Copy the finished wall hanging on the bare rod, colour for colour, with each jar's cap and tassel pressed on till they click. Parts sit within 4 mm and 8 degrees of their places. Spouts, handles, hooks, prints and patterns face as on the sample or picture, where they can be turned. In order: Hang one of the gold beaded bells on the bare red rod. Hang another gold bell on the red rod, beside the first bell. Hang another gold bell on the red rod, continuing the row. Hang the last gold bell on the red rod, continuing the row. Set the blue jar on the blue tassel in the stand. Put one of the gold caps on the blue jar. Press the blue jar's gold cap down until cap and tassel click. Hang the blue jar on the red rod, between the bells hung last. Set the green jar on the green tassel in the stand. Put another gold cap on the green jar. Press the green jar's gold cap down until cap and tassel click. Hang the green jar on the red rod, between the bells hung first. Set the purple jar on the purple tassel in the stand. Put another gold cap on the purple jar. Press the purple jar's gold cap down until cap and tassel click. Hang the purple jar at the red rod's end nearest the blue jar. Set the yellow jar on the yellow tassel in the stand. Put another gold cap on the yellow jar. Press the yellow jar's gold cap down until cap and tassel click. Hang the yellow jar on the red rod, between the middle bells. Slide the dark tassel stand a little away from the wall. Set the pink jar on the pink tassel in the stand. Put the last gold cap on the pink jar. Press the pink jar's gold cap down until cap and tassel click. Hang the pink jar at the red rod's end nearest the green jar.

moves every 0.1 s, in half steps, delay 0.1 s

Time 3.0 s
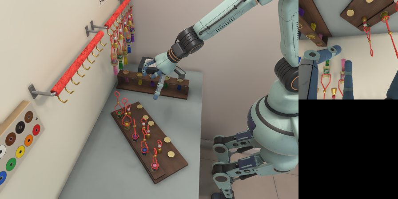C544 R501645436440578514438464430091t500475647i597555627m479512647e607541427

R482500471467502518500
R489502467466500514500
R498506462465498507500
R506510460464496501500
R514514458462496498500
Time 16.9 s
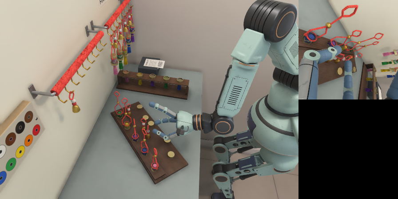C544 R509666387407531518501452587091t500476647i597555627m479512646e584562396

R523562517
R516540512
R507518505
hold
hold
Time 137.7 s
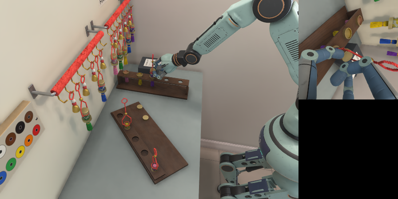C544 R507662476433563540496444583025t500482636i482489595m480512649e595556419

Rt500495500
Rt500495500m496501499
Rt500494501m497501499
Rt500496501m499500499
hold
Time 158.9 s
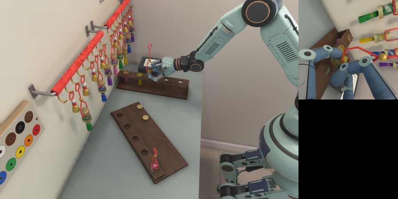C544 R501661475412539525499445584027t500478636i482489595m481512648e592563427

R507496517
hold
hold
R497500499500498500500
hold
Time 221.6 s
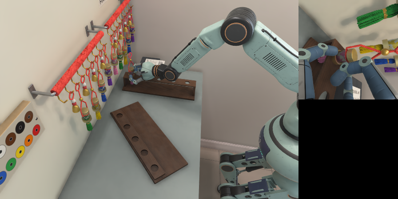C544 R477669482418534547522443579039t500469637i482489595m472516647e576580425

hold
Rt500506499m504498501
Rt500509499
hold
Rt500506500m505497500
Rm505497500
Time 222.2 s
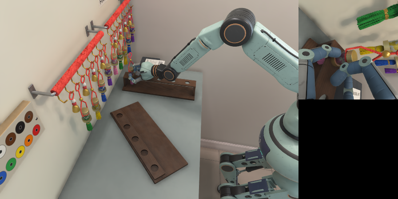C544 R477669482418534547522443579032t500477636i482489595m476514647e576580425

Rm505497500
Rt500502500m506497499
Rt500504498m506496498
Rt500505498m507494497
Rm507493497
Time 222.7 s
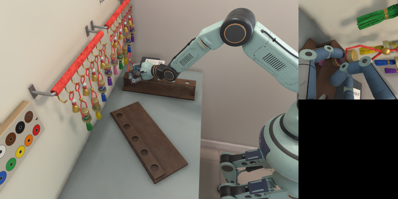C544 R477669482418534547522443579027t500479636i482489595m480513648e576580425

Rm506491497
Rm505490497
R500498500
R500486500
R500470500
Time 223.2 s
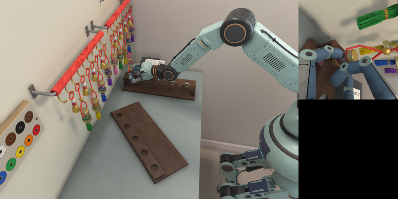C544 R477668482418534547522443579027t500480637i482489595m480512648e576580425

R500446500
R499426498
R500416496
R500420488
R499438469498496501500
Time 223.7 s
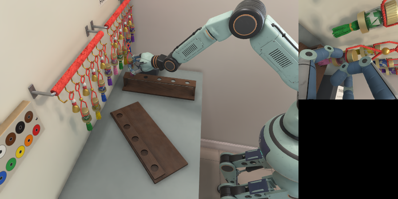C544 R477653481418534547522443579027t500480637i482489595m479512648e582570422

R495458446498494501500
R494474421500492500500
R494482401498490501500
R495484394498490501500
R494484392498490501500
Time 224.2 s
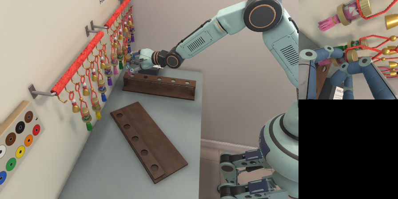C544 R476642464415534541517444581027t500480637i482489595m479512648e587561413

R493484390498490501500
R492486393498490501500
R490486394498490501500
R487484393498488501500
R486484394500488500500
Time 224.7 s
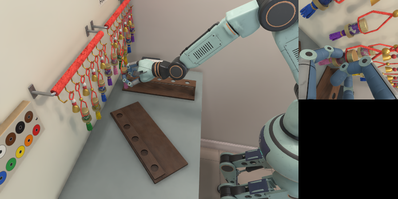C544 R474637434412533533510445583027t500480637i482489595m479512648e590555402

R483486393500488500500
R479484395498488501500
R477484394497490499500
R474484394498490501500
R472484394498488501500
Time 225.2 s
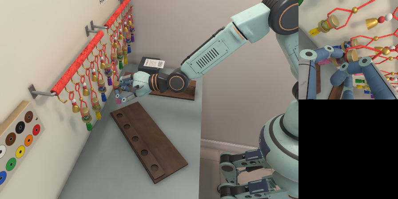C544 R468633405409534524502446584027t500480637i482489595m479512648e591554392

R470484398498488501500
R467484397498488501500
R465484398498488501500
R465484398498488501500
R467486402498490501500
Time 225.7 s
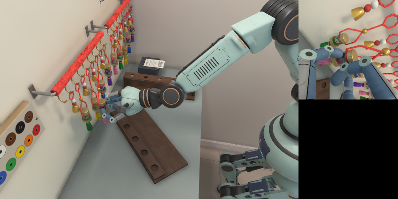C544 R460629376407533514494447585027t500480637i482489595m479512648e587557383

R470486407498490501500
R478488430498492501500
R486492458498494501500
R494496481
hold
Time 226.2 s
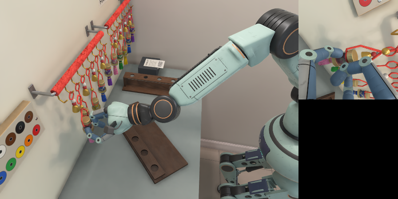C544 R453626355406533506488448585027t500480637i482489595m479512648e583562376

hold
hold
hold
R486500503503504501500
R471502505503508501500
R457504505505510502500
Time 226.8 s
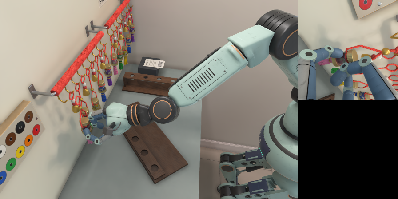C544 R451625354406532507488448584027t500480637i482489595m479512648e582563375

R456508508505510502500
R465514507
R478518505
R488518502
R496518500
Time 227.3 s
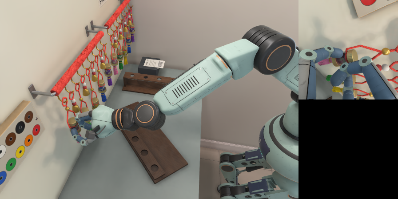C544 R442629356406532514494445583027t500480637i482489595m479512648e575572373

R500512500500502500500
hold
hold
Rt500495502m497501500
Rt500493501m496502499
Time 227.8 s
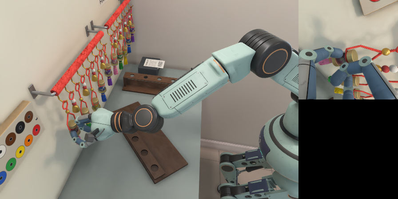C544 R441631356406531515495445584027t500480637i482489595m479512648e574573372

Rt500495500
Rt500497499m497502499
Rt500500499
Rt500501500
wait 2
Rt500501500
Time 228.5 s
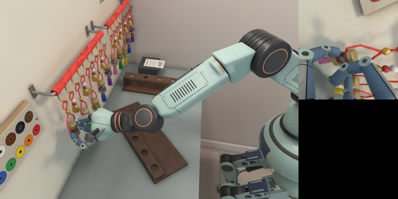C544 R441631356406532515495445584034t500475637i482489595m475514647e574573372

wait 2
R516500500
R537496501
R563486495498500505500
R584478484500502512500
R589468463500504521500
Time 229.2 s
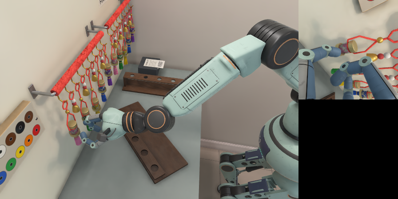C544 R452629355405529514496446584033t500475637i482489595m475514647e579567373

R582458446499506528500
R575456441498506530500
R568458445497506529500
R552468458498506522500
R535478472499504514500
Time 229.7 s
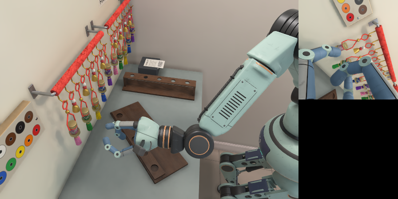C544 R472618342402505518513448584033t500475637i482489595m475514647e589558368

R516490487500502509500
hold
hold
hold
R500500500t500491505i510506521m482510500
Rt500467509i551530550m474515501
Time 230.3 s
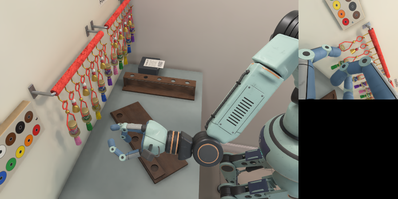C544 R476615339402500519517449584033t500475637i482489595m475514647e590558365

Rt500457509i582548548m461523499
Rt500459505i578545528m467519499
Ri549529504
Rt500488500i520512496
Rt500493499i507504498
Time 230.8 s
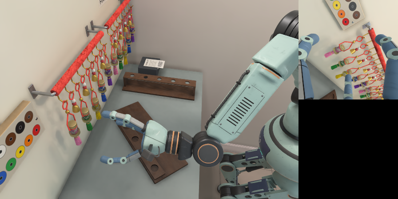C544 R476615339402500519517449584136t500425648i564537649m431540647e590558365

Rt500495499
hold
hold
hold
hold
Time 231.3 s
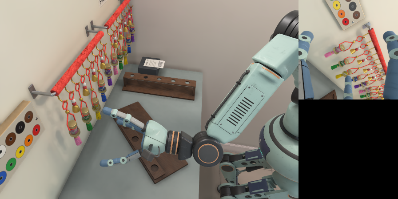C544 R476615339402500519517449584142t500418647i571541647m429541647e590558365

hold
hold
hold
hold
hold
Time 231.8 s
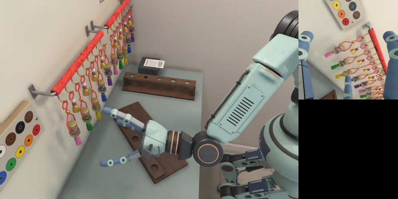C544 R476615339402500519517449584142t500418647i571541647m429541647e590558365

done
